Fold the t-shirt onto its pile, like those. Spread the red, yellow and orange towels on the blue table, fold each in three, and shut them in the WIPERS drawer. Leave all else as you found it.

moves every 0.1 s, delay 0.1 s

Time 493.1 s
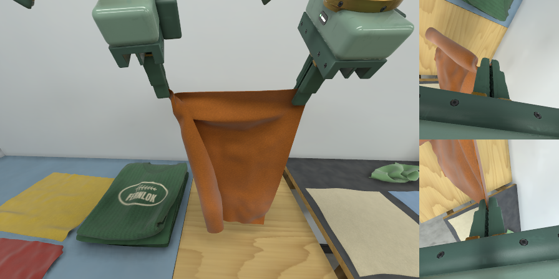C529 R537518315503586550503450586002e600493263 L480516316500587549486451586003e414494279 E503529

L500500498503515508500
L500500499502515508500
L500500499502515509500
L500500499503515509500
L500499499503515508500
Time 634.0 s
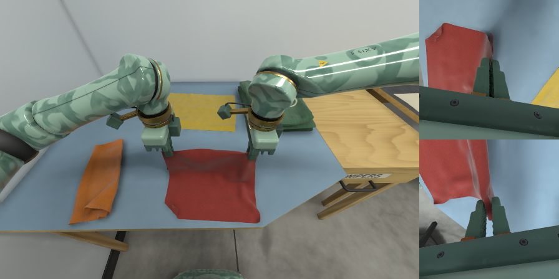C549 R529590312500600501501499600010e596516293 L472590314500600501501499600003e405556295 E500549

R500499497499500500500
hold
hold
hold
hold
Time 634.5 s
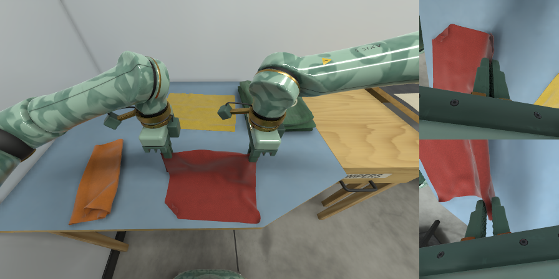C549 R529589311500600500501500600010e597515293 L472589312500600500500500600003e405555295 E500549

hold
hold
hold
hold
hold
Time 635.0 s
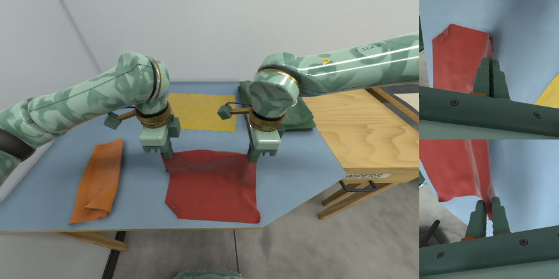C549 R529589311500600500501500600010e597515293 L472589312500600500501500600003e405555295 E500549

hold
hold
hold
hold
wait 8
R500503500498500500500 L500502502498500500500
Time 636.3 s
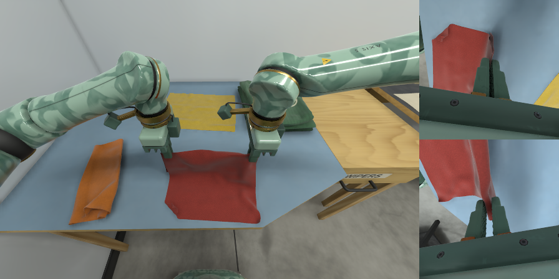C549 R529589311500600500501500600010e597515293 L472589312500600500501500600003e405555295 E500549

R499507502496500500500 L500506504496501500500
R499510506493500500500 L500509507493501500500
R500511508491500500500 L500510510491500500500
R500510512490500500500 L500510513491500500500
R500509516490500500500 L500510515491500500500
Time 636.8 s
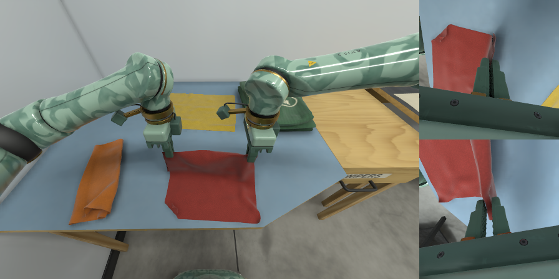C549 R529593313500599490501510599010e594519295 L472593315500599490501510599003e407557296 E500549

R500509518491501500500 L500510517490500500500
R500509518491501500500 L500509518490500500500
R500510517491500500500 L500509517491500500500
R500511516491500500500 L500511516492500500500
R500511515491500500500 L500512516492500500500
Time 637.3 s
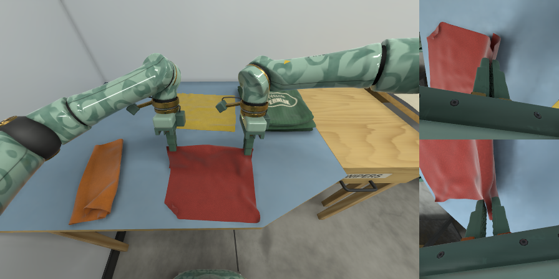C549 R528598322500596471501529596010e587525300 L472598325500596471501529596003e414558299 E500549

R500511514492500500500 L500512515492500501500e519495507
R500513513493500500500 L500513513492500501500e519493506
R500515513494500500500 L500514513494500500500e521498505
R500516512494500500500 L500516512494500500500e522504503
R500516511494500500500 L499517510495500500500e524508504
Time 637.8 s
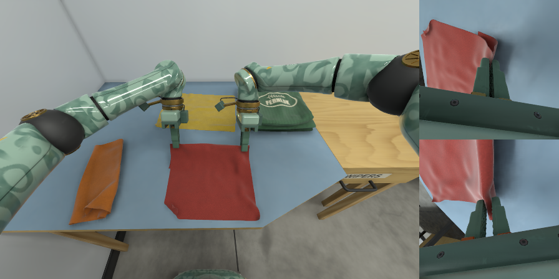C549 R528606330500590457501543590010e576533304 L472606333500590456501544590003e425557302 E500549

R500515509495500500500 L500516509495500500500e524507502
R500513508496500500500 L500514508496500500500e525504501
R500511506497500500500 L500511506497500501500
R500507505498500500500 L500507503
R500504502 L500503501500500500500
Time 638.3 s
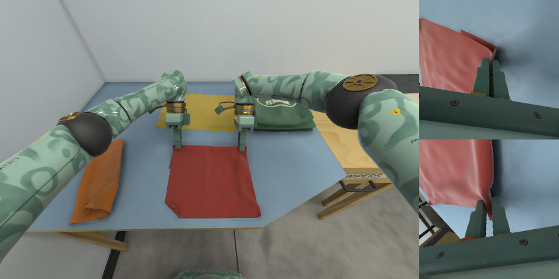C549 R528614335499585448501552585010e564542306 L471614338500585448501552585003e439559303 E500549

L500501500
hold
hold
hold
R500496502501499500518 L500497501500501500521
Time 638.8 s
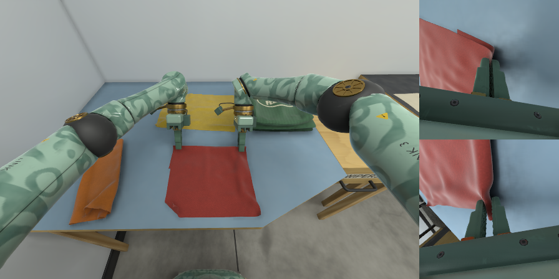C549 R528615336499585447501553585010e562543306 L471615339500585447501553585003e440560303 E500549

R500493505502499500500 L500494504502501501500
R500490506505500500500 L500490506506500501500
R500488506509500500500 L499487507509499500500
R500483501513500500500 L499482502512500499500
R500480495515500500500 L500479495515500499500
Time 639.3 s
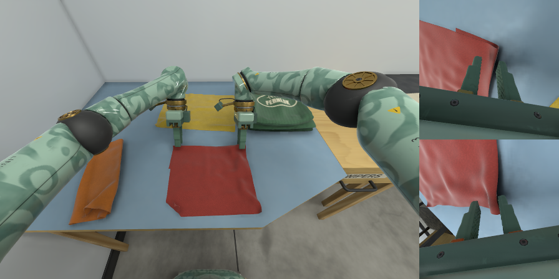C549 R528611339500589454501546589028e565539306 L471611341499589454501546589024e437558303 E500549

R501483491514500500500 L500483489515500500500
R500490489512500500500 L500490487512500500500
R499495487510500500500 L500495486509500499500
R500497485508500500500 L500497485508500499500
R500497482508500501500 L500498482508500500500
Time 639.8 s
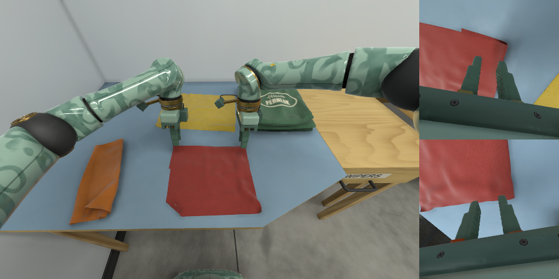C549 R528604334500597477501523597028e581528302 L471604336499597477501523597024e419558300 E500549

R500498481508500501500 L501498479507500500500
R501499479507500500500 L501498477507500500500
R500499477507500500500 L500498477507500500500
R500499477507500500500 L500499477507500499500e486506492
R501499478506500500500 L500499478506500500500
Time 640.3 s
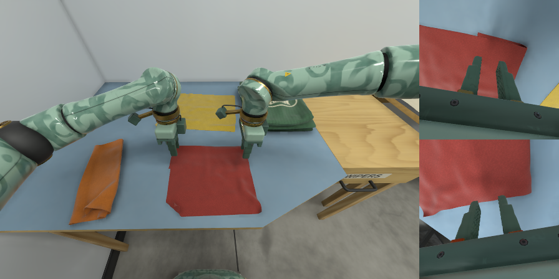C549 R528604324500600492501508600028e590524299 L472603325499600492501508600024e409559296 E500549

R501499482505500500500 L500500482504500500500
R500499487503500500500e504495497 L501499487503500500500
R500500493e499495499 L500500492
R500500497e498497500
Re500500500
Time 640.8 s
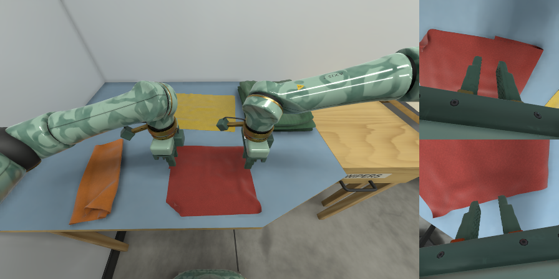C549 R529603316500600500501500600028e594522297 L472603317500600500501500600024e405561294 E500549

hold
hold
R501502497500500500510 L500502497500500500514
R502505494501499499500 L500504494
R503508492 L500508491500499500500
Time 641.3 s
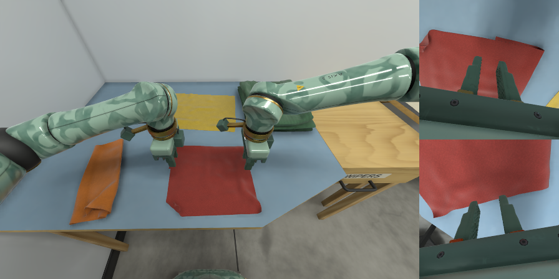C549 R529604315500600500501500600039e594522297 L472604316500600500501500600035e405561294 E500549

R503511491500499500500 L500511489500498500500
R503514491500499500500 L500514489
R502516492500499500500 L500516491500499499500
R501516494500499500500 L500516494
R500515496 L500515497500499500500
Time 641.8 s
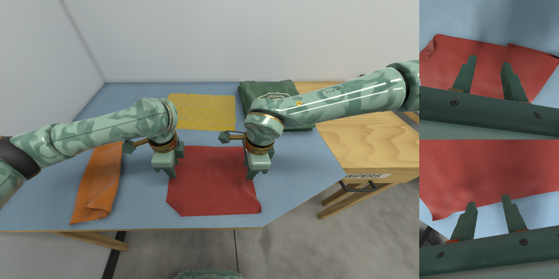C549 R530611311500600500499500600038e594526297 L472611312500600500499500600038e403566291 E500549

R500512498 L500512498
R500509500 L500509499
R500505499 L499504499
L500501499e500505498
hold
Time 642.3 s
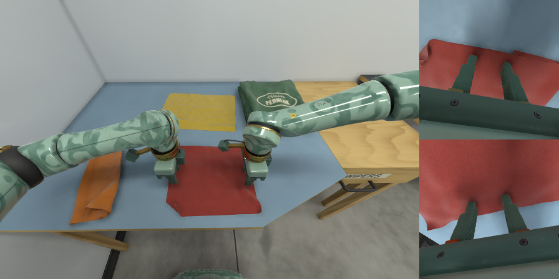C549 R530617310500600500498500600038e594529298 L472617311500600500498500600038e403569290 E500549

hold
hold
R500499500
R500500500 L500500500
R500501500 L500501500
R500502499 L500502499
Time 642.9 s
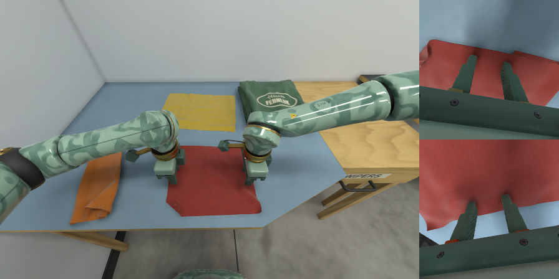C549 R530617310500600500498500600038e594529298 L472617311500600500498500600038e404570289 E500549

R500502499 L500503499
R500502499 L500503499
R500502500 L500503500
R500503500 L500503500
hold
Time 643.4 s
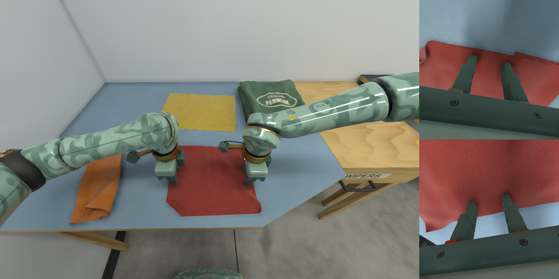C549 R530618311500600501498499600038e594530299 L472618311500600500498500600038e404571289 E500549

L500504500
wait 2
R500502500500500500490 L500503499499500500490
R500502500500500500490 L500503499499500500490
R501502499499500500490 L500502499500500500490
R501502499499500500490 L500502499500500500490
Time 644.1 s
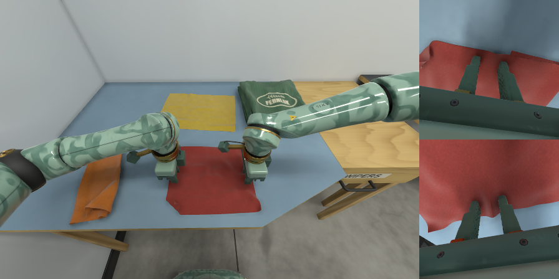C549 R530618311500600501499499600029e594530299 L472618311500600500498500600028e404571289 E500549

R500503499500500500490 L500503499499500500491
R500502499500500500491 L500503499499500500491
R500502499499500500495 L500503499499500500491
R500503500499500500495 L500502499499500500493
hold
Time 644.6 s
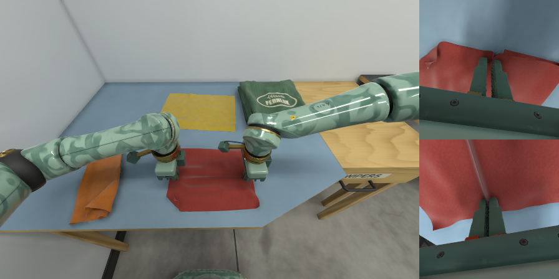C549 R530618311500600501499499600003e594530298 L472618311500600501498499600009e404571289 E500549

R501502499 L499503499500500500495
hold
L500503499499500500500
hold
hold
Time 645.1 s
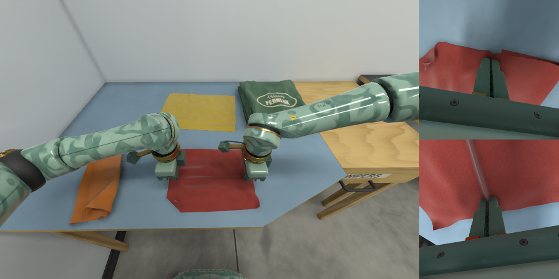C549 R530618311500600501499499600003e594530298 L472618311500600501498499600002e404571289 E500549

R500503500
hold
hold
R501502499
hold
hold
R500503500 L499502499
hold
L500503500
R501502499
hold
hold
R500503500
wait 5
R501502499
hold
hold
R500503500
hold
hold
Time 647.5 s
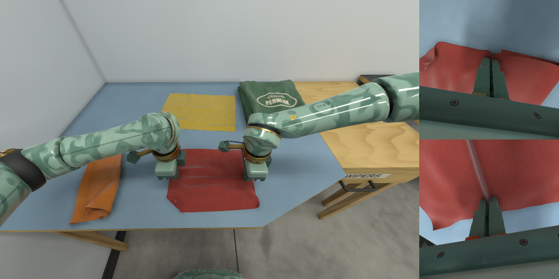C549 R530618311500600501499499600003e594530298 L472618311500600500498500600002e404571289 E500549

hold
hold
hold
R500502500
hold
hold
hold
R501503499
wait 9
L500502499
hold
L500503500
R500502499
hold
hold
hold
R500498500499499499500 L500498500
R500493501498499499500 L500493500498501500500
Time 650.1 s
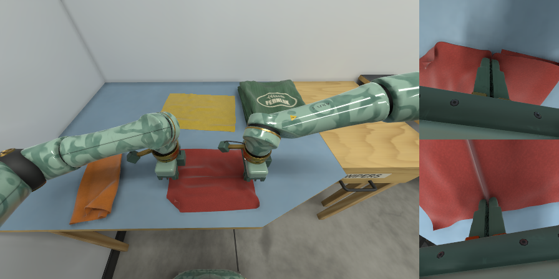C549 R530618310500600501498499600003e594530298 L472618311500600500498500600002e404571289 E500549

R500486503497500500500 L500486502497501500500
R500481504496500500500 L501480504496500500500
R499478506496500500500 L501477505496500500500
R499477508497500500500 L500476508
R500477511498500500500 L500476511498500500500
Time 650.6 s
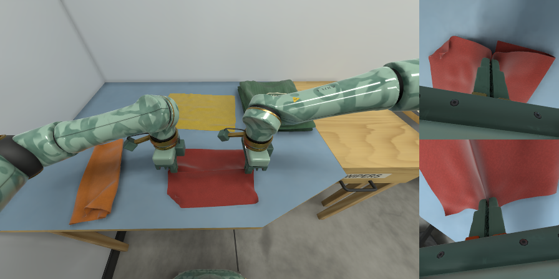C549 R530609313501600495498505600003e594526297 L472609313500600494499506600002e404564292 E500549

R500477514498500500500 L500477513498500500500
R500478516 L500478515
R499479517499500500500 L499480517499500500500
R499482518500500500500 L499482518500500500500
R500484519502500500500 L500484519502500500500e507493505
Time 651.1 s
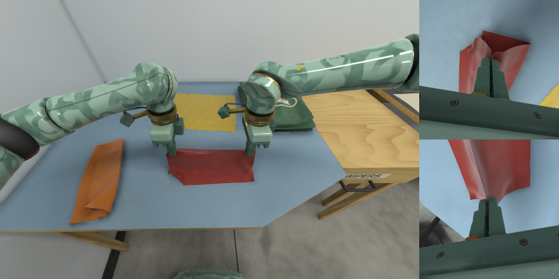C549 R530597321500600492498508600003e593520297 L472597321500600492499508600002e407555297 E500549

R500485520503500500500 L500485520503500500500
R499486521504500500500 L500486521504500500500
R499488521504500499500 L500488521504500500500
R500491519503500499500 L500491519504500500500
R500494516503500500500 L499494516
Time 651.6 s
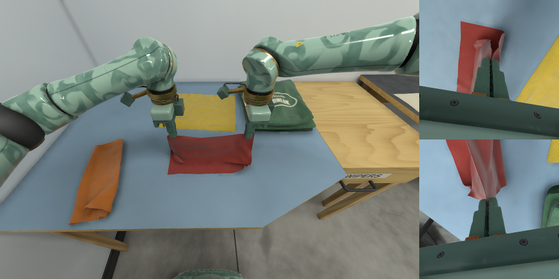C549 R529589332501600497498503600003e589516297 L472590332500600497499503600002e410550299 E500549

R500496511 L500496511502500500500
R500497506 L500497505
R500499501501500500500
hold
hold
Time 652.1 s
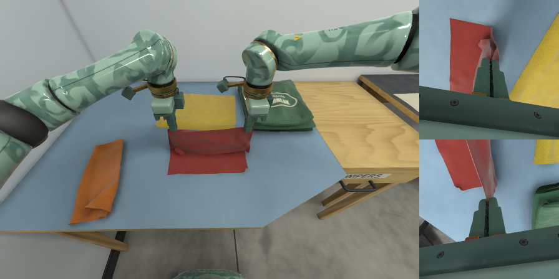C549 R529588336501600500498500600003e588516297 L472588337500600500499500600002e412549300 E500549

L500500500
hold
hold
hold
hold
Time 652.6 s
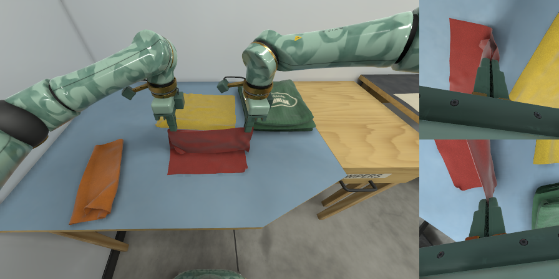C549 R529588336501600500498500600003e588516297 L472588337500600499499501600002e412550300 E500549

hold
hold
hold
hold
hold
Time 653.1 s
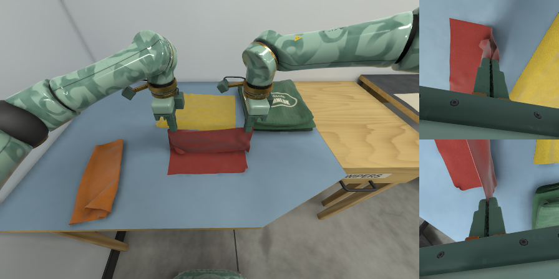C549 R529588336501600500498500600003e588516297 L472588337500600499499501600002e412550300 E500549

hold
R500500504 L500500503
R501500507500501501500 L500501507501500500500
R501502504502501501500 L500503505503500500500
R500505498506500500500 L500504499506500500500
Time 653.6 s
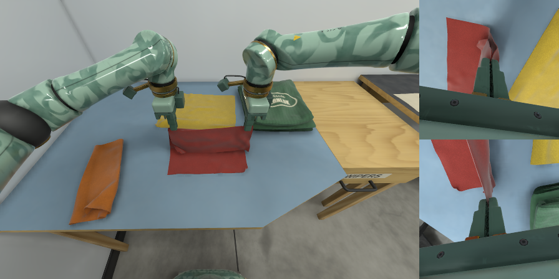C549 R530588338500600500499500600003e587516298 L471589339500600500499500600002e413550300 E500549

R500506489509500500500 L500505489509500500500
R500507482510500500500 L500507482510500500500e487513492
R500506479510500500500 L501506480510500500500
R500505480509500501500 L501505480509500500500
R500504481509500501500 L500505481509500501500
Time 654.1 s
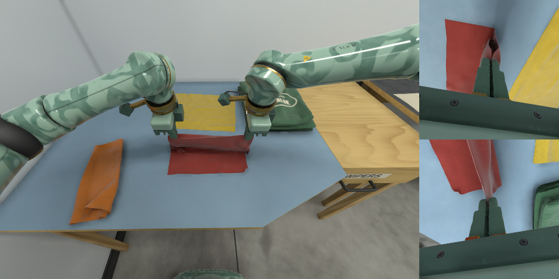C549 R530592331500599517499483599003e593516295 L472592332500598517499483598002e408555297 E500549

R500505481509500500500 L500506482509500501500
R500508482509500500500 L500508483509500500500
R500511483508500500500 L500510483508500500500
R500512484508500500500 L500512484508500500500
R500512485508500500500 L500513485508500500500
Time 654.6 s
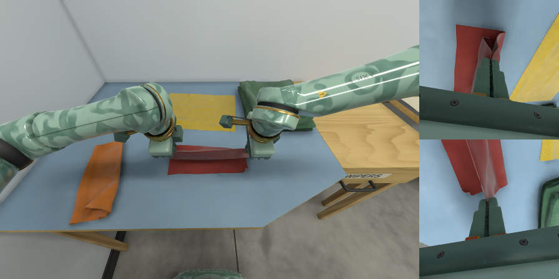C549 R530597322499595533499467595003e596516294 L472597322500594533499467594002e403559293 E500549

R500513486507500500500 L500513486508500500500
R500513487507500500500e491504505 L500514487507500501500
R500515488506500500500 L500515488506500501500e500517494
R500515489505500500500 L500516489505500500500
R500516489505499500500 L500516490505499500500
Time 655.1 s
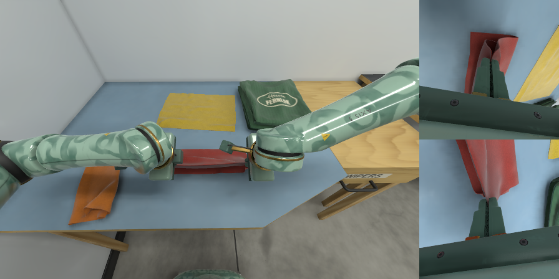C549 R530604315499590545499455590003e593518296 L472604315499589545499455589002e401566290 E500549

R500516489505499500500 L500517490505500500500
R500515491505500500500 L500515491505500500500
R500514493504500500500 L500514493504500500500
R500511495503500500500 L500511495
R501508496e491503503 L500508496502500500500
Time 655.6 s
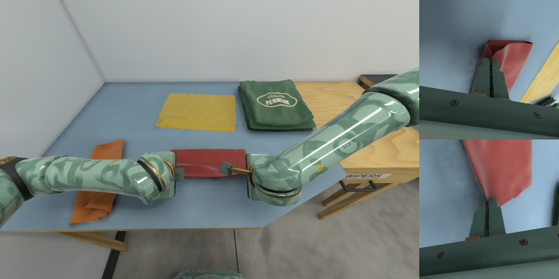C549 R530613310499586552499448586003e588524300 L472613311499585552499448585002e401574286 E500549

hold
hold
L500500499
hold
hold
